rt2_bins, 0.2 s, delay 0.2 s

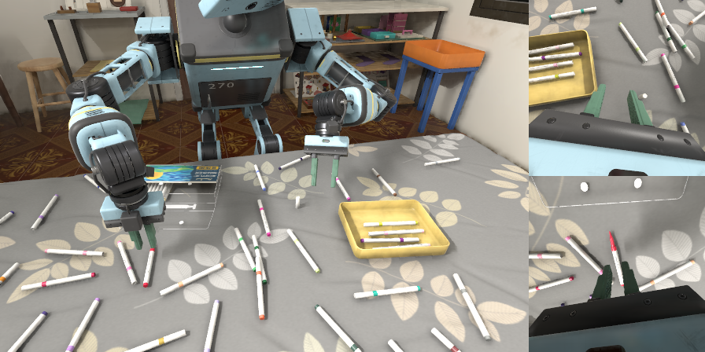R 741 -285 495, 0 0 -100, 5 100 0, 19. L 651 163 526, 55 -21 -81, -49 -86 -11, 40. Base. Camera 1250 -122 993, -81 17 -57, 21 98 0

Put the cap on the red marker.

0 128 128 128 128 128 128 212 118 116 126 117 120 153 163 128 128 128
